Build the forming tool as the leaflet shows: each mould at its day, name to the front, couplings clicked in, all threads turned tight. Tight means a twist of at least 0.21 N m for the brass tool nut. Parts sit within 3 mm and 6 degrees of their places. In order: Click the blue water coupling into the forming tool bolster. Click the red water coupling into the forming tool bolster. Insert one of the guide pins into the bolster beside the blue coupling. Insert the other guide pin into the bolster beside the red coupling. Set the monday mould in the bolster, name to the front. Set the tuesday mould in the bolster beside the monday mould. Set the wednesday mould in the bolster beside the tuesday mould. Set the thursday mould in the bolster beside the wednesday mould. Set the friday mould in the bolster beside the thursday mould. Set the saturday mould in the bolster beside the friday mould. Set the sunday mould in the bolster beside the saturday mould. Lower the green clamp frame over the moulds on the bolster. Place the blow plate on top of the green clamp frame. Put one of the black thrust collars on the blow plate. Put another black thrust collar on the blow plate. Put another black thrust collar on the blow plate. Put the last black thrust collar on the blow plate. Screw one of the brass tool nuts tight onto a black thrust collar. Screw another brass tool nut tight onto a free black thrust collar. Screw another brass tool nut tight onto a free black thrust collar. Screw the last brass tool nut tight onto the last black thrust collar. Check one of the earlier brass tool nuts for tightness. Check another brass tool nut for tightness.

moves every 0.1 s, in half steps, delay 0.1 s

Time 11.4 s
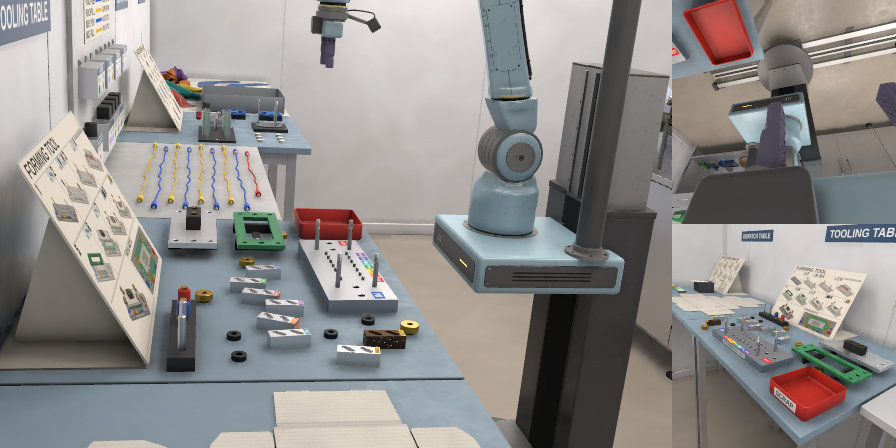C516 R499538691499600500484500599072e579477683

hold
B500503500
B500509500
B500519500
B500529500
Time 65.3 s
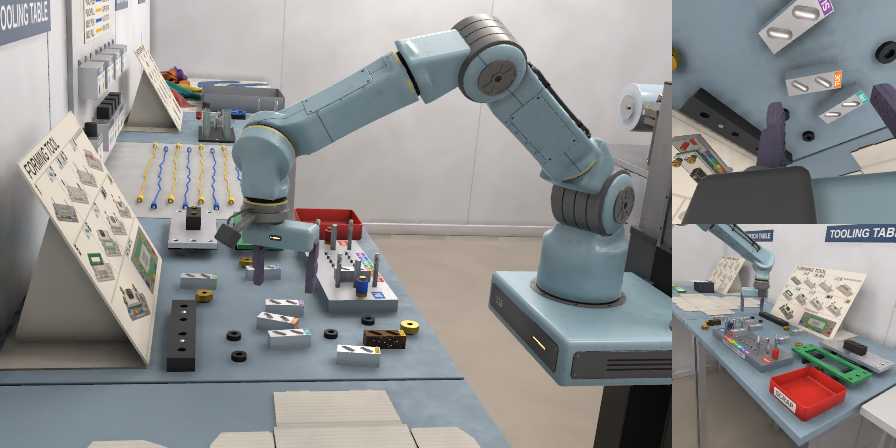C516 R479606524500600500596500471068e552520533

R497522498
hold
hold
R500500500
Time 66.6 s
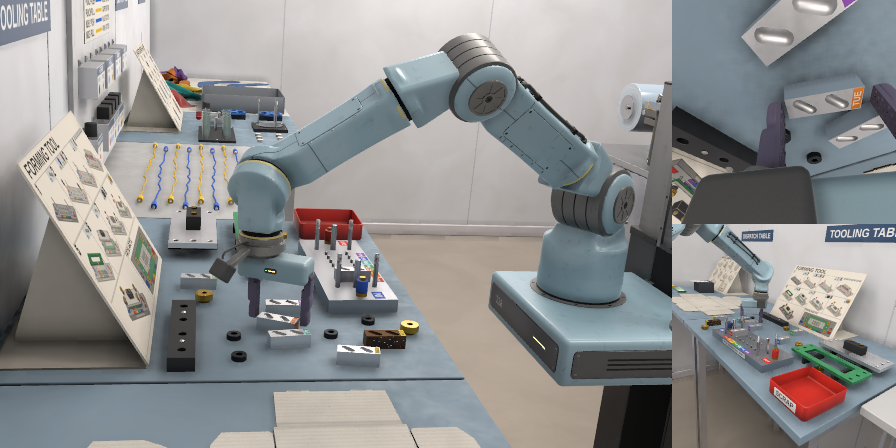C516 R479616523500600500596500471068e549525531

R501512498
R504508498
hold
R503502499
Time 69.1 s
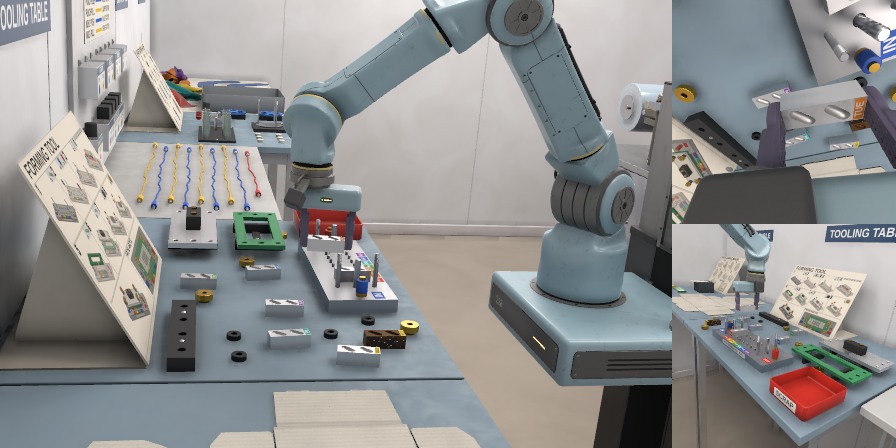C516 R498595553499600500600501504058e565496554

R543532568501480498500
R531546550501484498500
R517546529
R506536512500496500500
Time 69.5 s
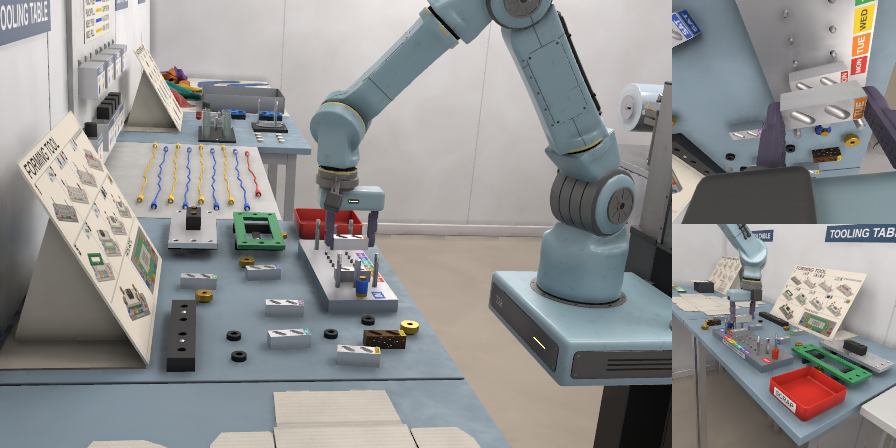C516 R506602567499600500598501518058e564495560

R501520503
R500506500
hold
hold
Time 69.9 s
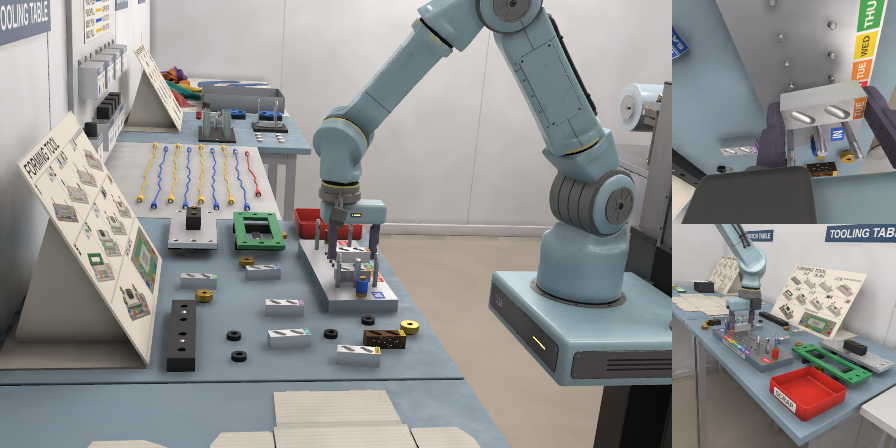C516 R506606568499600500598501519058e562496559

R498506503
R497512505
R496514502
R499514502500502500500
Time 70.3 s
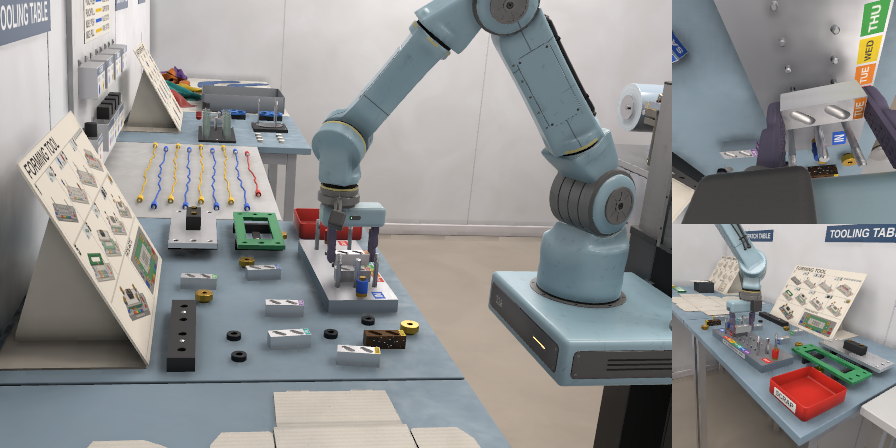C516 R506607568499600500598501519058e561496560

R500514500
R499512497
R501510496
R501508498
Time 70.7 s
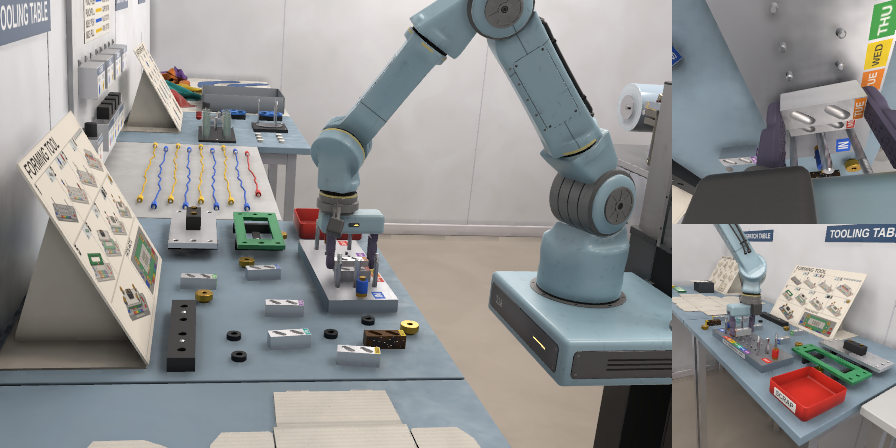C516 R506611568499600500598501518058e559498559

R500508500
R500508500
R501508498
R501506498
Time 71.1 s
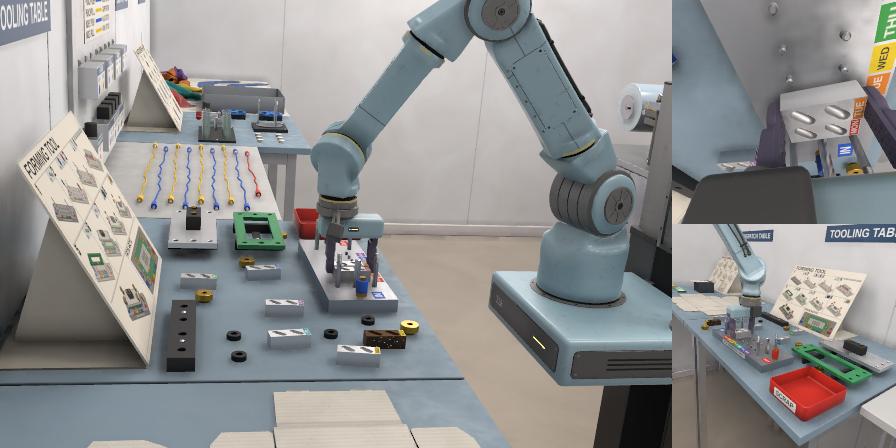C516 R506612568499600500598501518058e558499559

R500504500498500499500
hold
hold
R501502498500500500510
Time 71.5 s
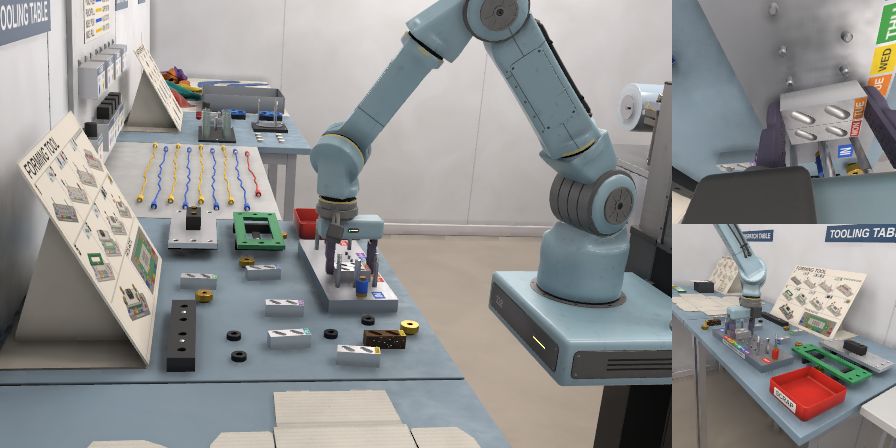C516 R506612568499600499598501519058e557499559

hold
hold
hold
hold
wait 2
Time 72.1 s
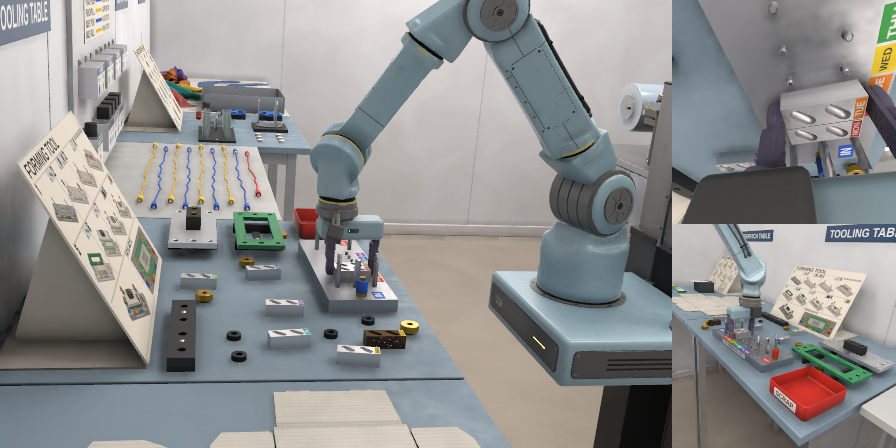C516 R506613567499600499598501519068e557499559

hold
R502498501
R500484500
R498466499
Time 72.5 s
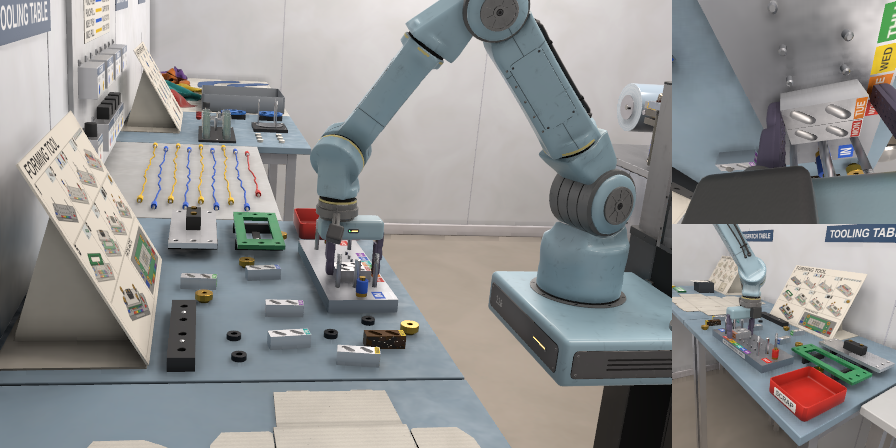C516 R506612568500600499598501519068e558499559

R499442487
R499428470500502500500
R500428444502506501500
R501442421502508501500
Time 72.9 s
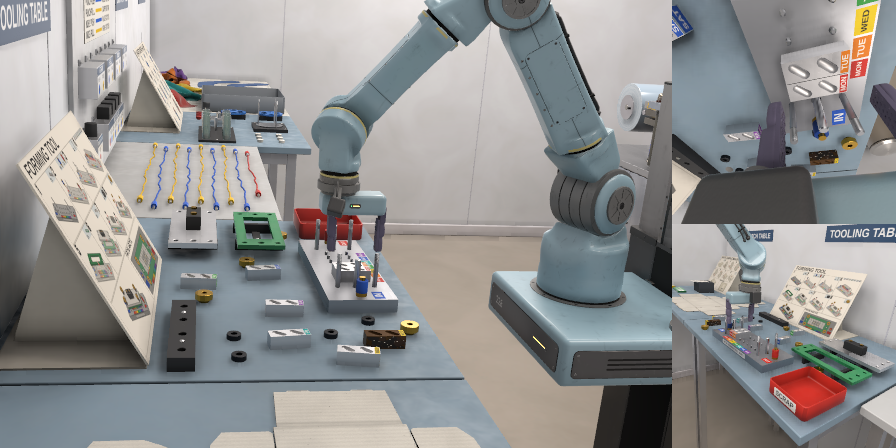C516 R506597561499600499599501517068e567493557

R502466402500508500500
R501486393500508500500
R500504391500510500500
R501512389500510500500
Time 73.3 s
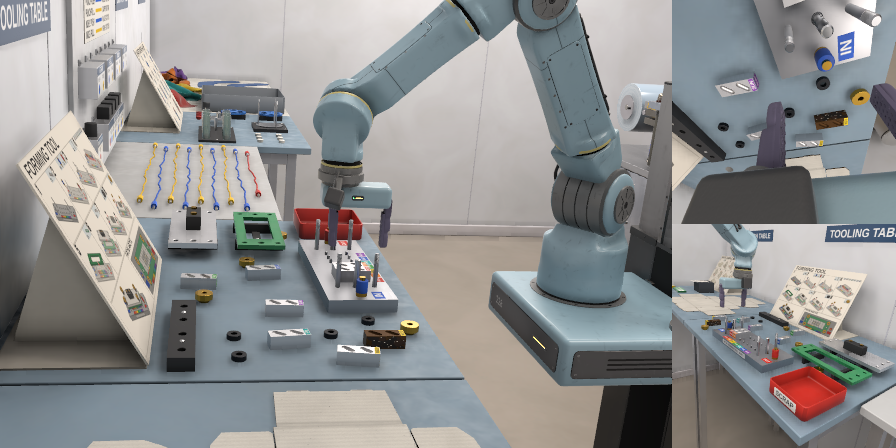C516 R506593539499600500600501510068e572495547

R502518392500508500500
R502520392500508500500
R502524392500508500500
R501528396500508500500
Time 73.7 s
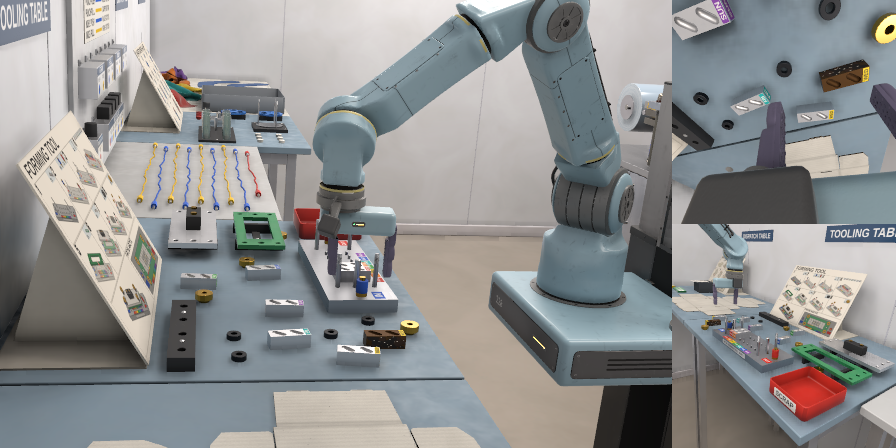C516 R506597515500600500600500503068e572502534

R501538411499508502500
R502546426499506502500
R500544454500504500500
R499534480
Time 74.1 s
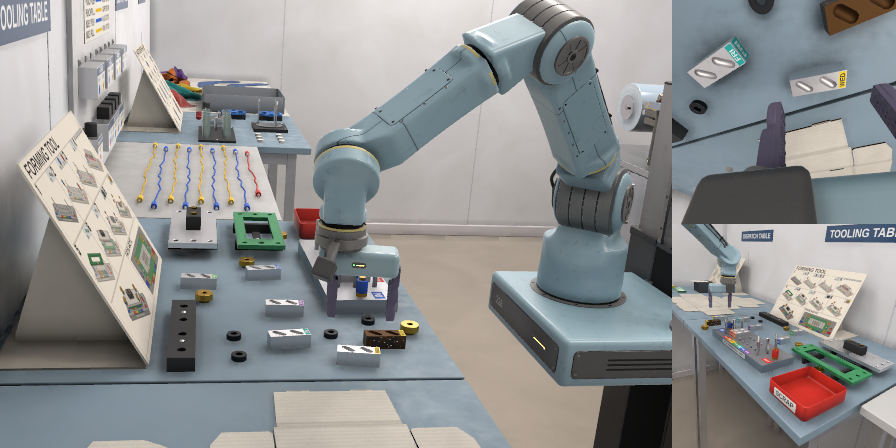C516 R507605500499600500600501499068e572510525

R499520494
hold
hold
hold
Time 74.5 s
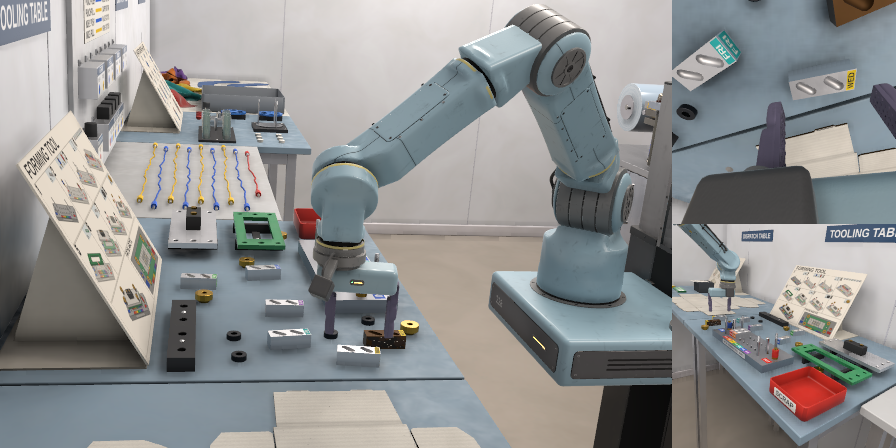C516 R507609498499600500600501498068e570513523

R503508499
R504516498498500499500
R504522498
R503524499
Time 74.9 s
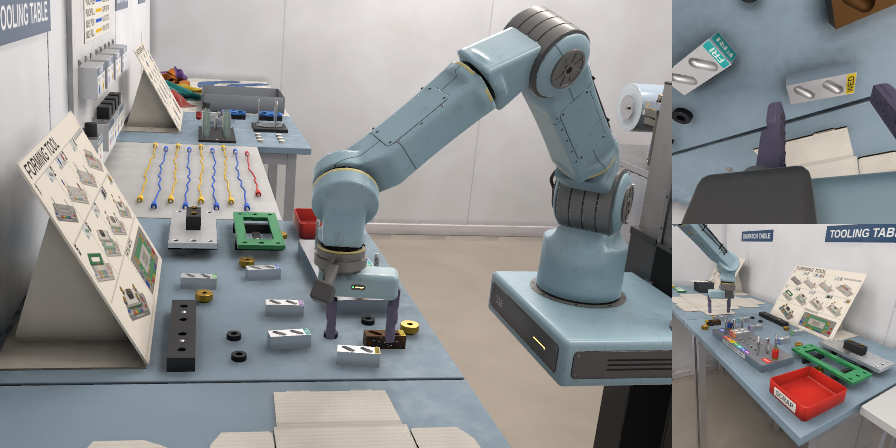C516 R507612498500600499600500498068e570514522

R500522500
R500518500
R500518500
R500516500
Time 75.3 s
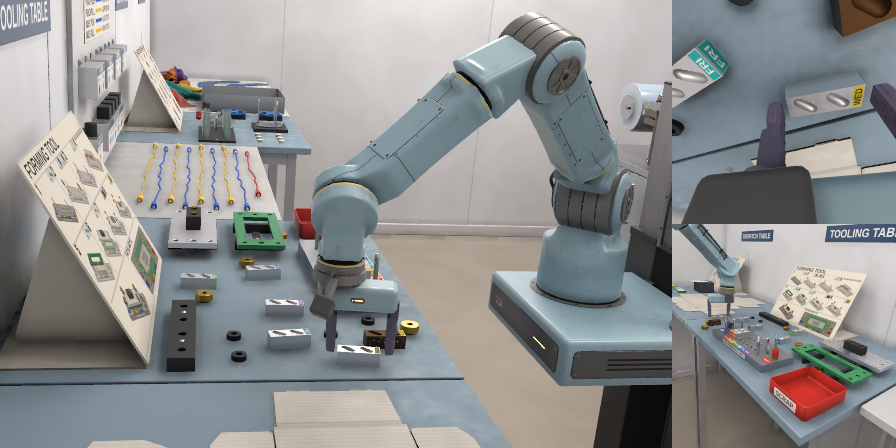C516 R507616498500600499600500498068e568516521

R502512501
R504508501
hold
R503502499
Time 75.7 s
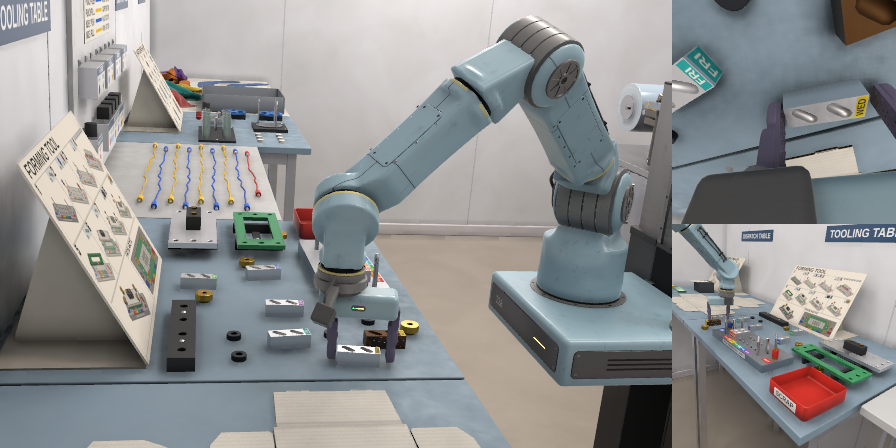C516 R508618498500600500600500498068e568517521

hold
hold
R500500500500500500460
R500500500500500500460
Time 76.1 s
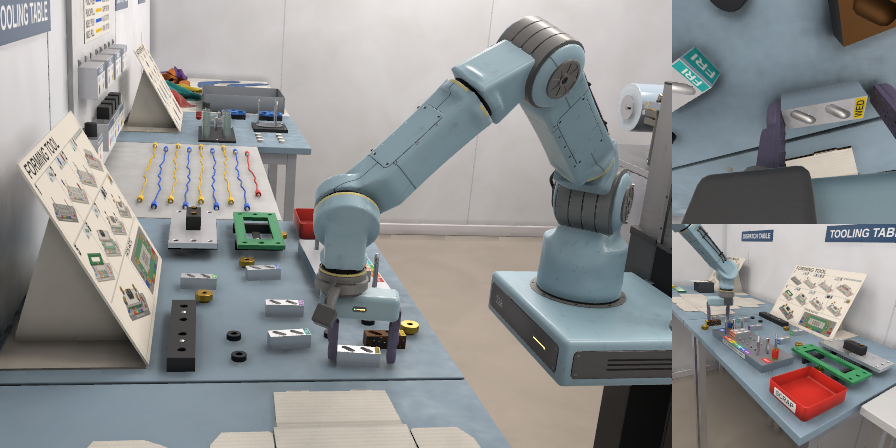C516 R508618498500600500600500498065e568517520

R500500500500500500460
R498500499500500500490
R500500500500500500490
R500500500500500500490
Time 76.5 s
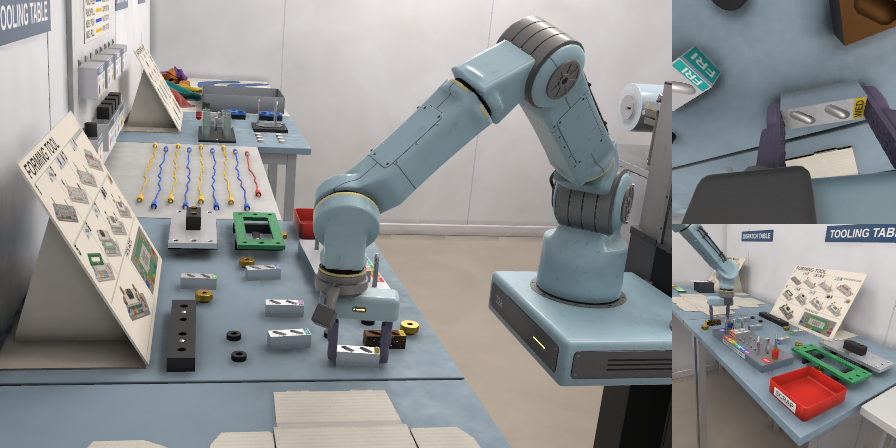C516 R508618498500600500600500498058e568517520

R500496500
R499484502
R500466507
R499444526499498502500
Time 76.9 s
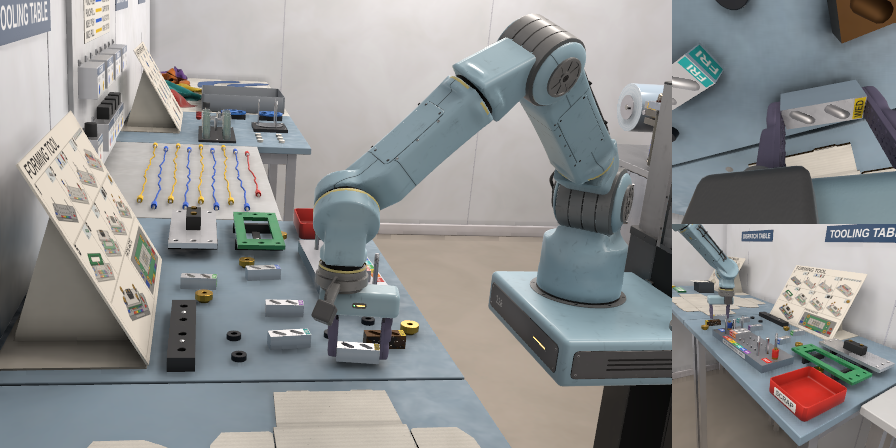C516 R508615499500600499600500498058e569515522

R499430548500496500500
R498432574500494500500
R497444593500492500500
R498460605501492498500
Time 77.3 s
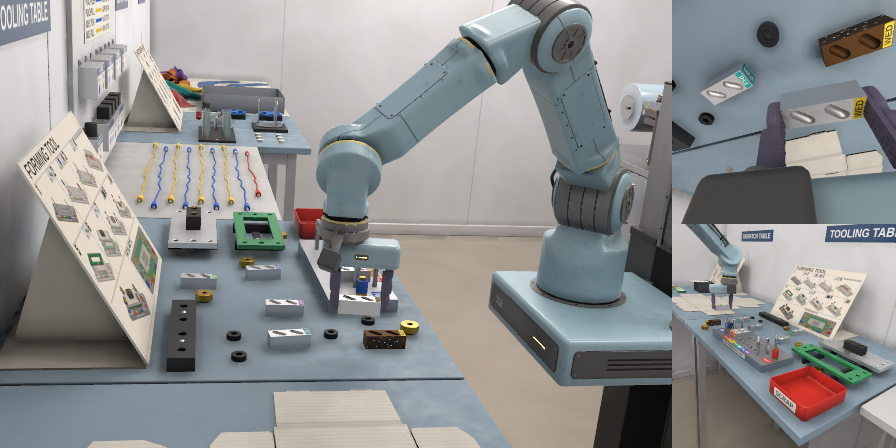C516 R508601513499600499600501503058e572503533

R496468611501492498500
R496476611500492500500
R496482611500492500500
R496486611500492500500
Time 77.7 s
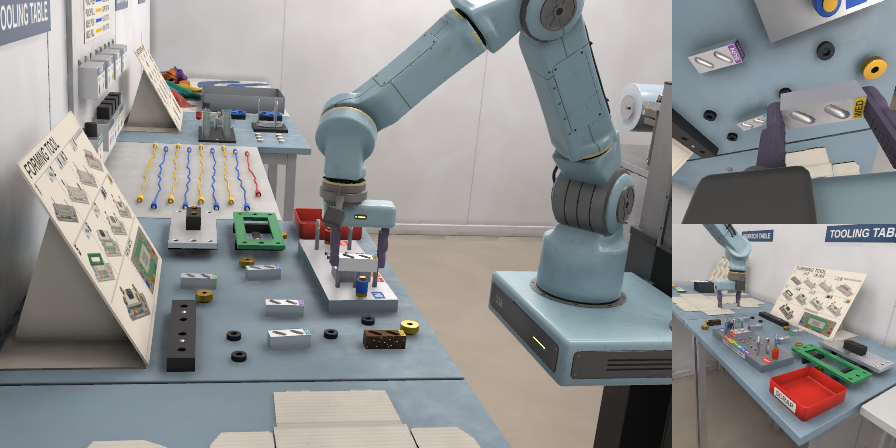C516 R507596535499600499600501508058e572497543

R496490611500492500500
R496498611500492500500
R495510609501490498500
R497530595501492498500
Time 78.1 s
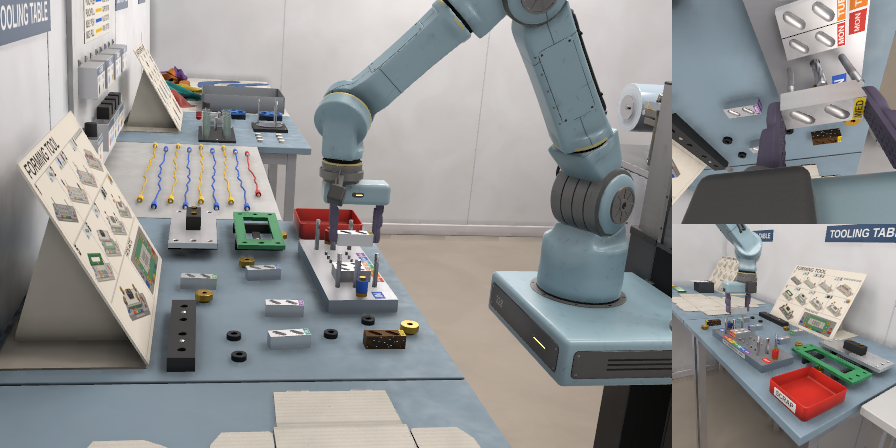C516 R506595559499600499599501515058e570492556

R497546575502494501500
R498548545
R499538519
R501522503
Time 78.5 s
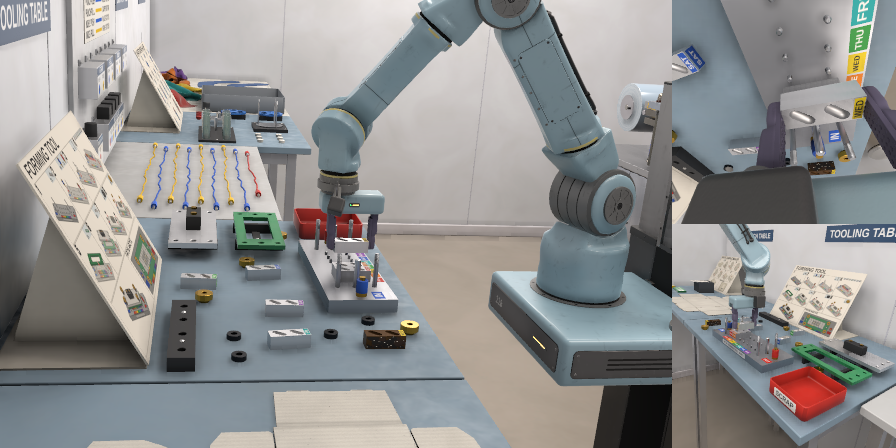C516 R506604573499600500598501519058e563494563

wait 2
R500498500
hold
R496500502498500499500
R492502504
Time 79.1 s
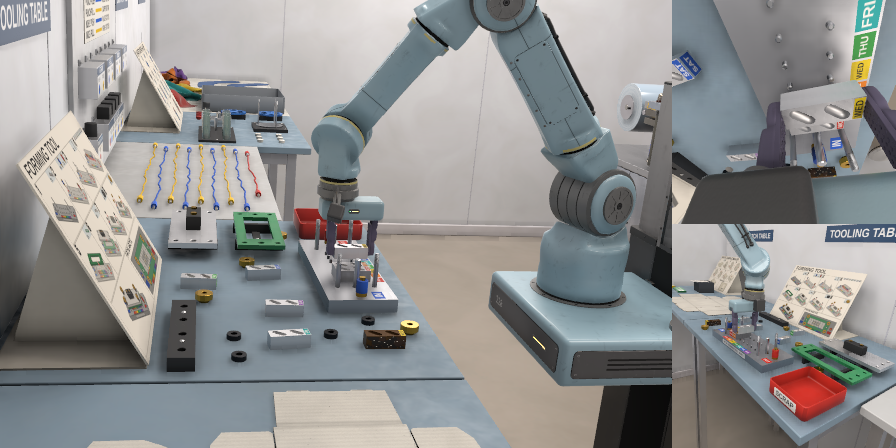C516 R506606573499600500598501519058e560496563

R493506503
R500508500
R500512500
R500514500
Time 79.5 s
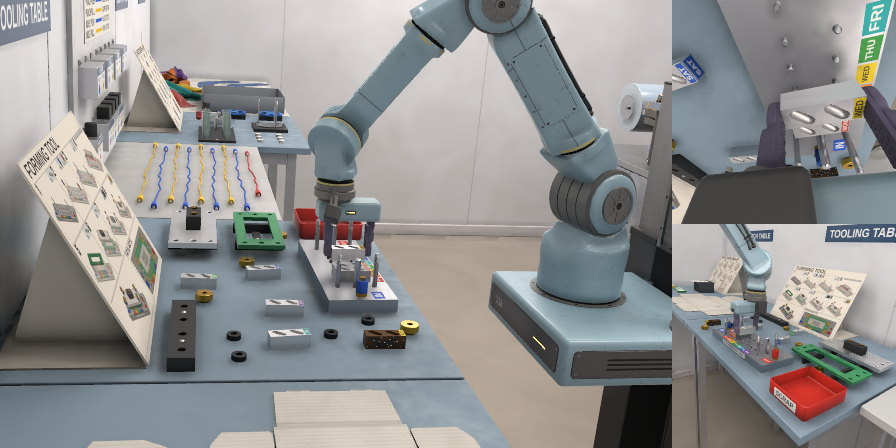C516 R505607574499600499598501519058e559496563

R501514498
R502512497
R499510497
R498508499
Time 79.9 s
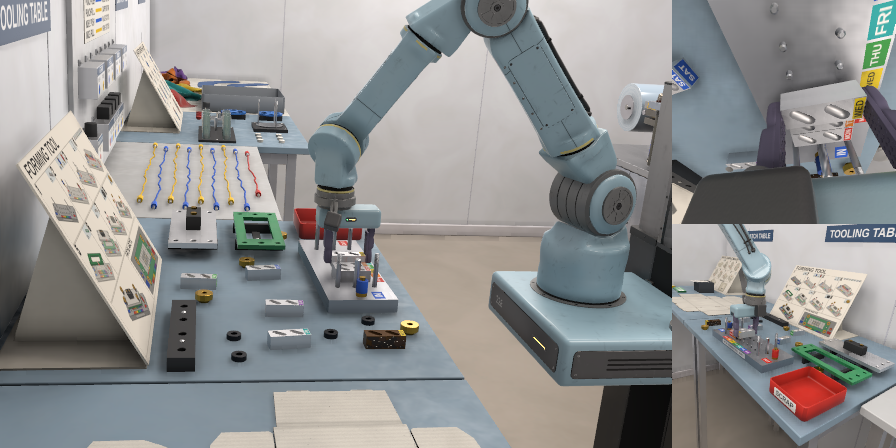C516 R505610573500600499598501519058e557498563

R500506500
R500506500
R500508500
R500508500
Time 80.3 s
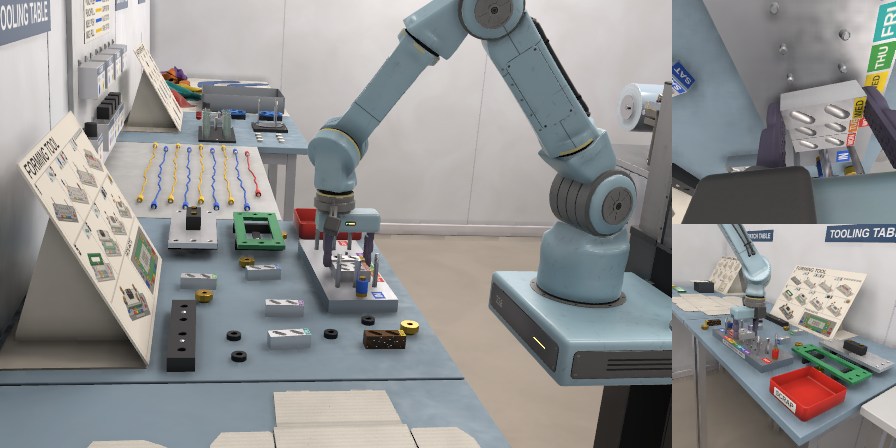C516 R505612573500600499598501519058e556499562

hold
hold
R500502500500498500510
hold
